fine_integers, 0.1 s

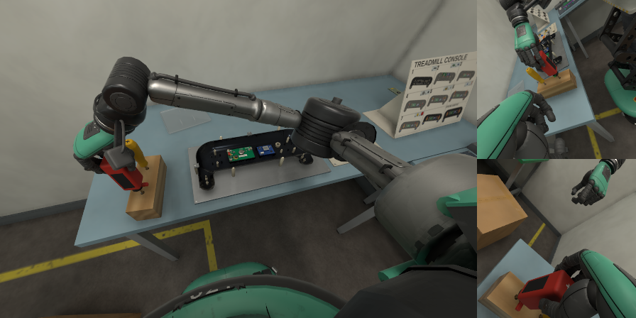R 404 177 194, 20 2 -98, 2 100 3, 35, tips 23 24 124, 21 74 126, 3 73 126, -12 62 121, -28 68 109. L 342 460 222, -1 0 -100, -26 97 0, 16, tips 17 -25 107, 17 -68 108, 6 -43 74, -10 -41 66, -21 -39 59. Base. Head -15 47. Camera 117 -20 516, 59 -18 -79, -25 -97 2
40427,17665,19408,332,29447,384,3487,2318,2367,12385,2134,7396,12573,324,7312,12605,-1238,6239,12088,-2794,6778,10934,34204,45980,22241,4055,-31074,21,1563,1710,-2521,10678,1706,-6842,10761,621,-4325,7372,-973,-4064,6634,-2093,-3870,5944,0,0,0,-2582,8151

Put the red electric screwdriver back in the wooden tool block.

40426,17689,19388,327,29446,404,2042,2318,4467,11785,2034,5996,12274,324,6612,12405,-1182,6313,12116,-2789,6767,10932,34170,45962,22263,4056,-31077,18,1530,1708,-2530,10677,1673,-6835,10750,621,-4329,7386,-977,-4072,6643,-2065,-3861,5935,10,1,0,-2579,8151
